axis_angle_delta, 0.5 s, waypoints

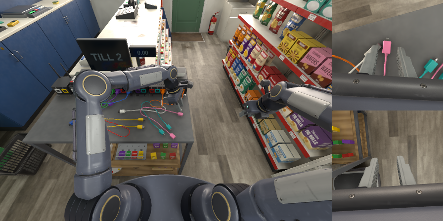R 415 -383 1010, 34 0 -94, 1 -100 0, 31. L 509 -81 951, -12 -32 -94, -94 34 0, 32. Base. Head 0 52. Camera 48 -1 1506, 62 0 -79, 0 -100 0

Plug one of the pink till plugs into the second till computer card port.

right position: 0.0 0.1 0.0; rotation: 0.06 0.07 -1.00 0.5
left position: -0.7 -2.0 -4.5; gripper: 2.6
base: 0.1 0.0 0.0
head: -0.1 -0.1
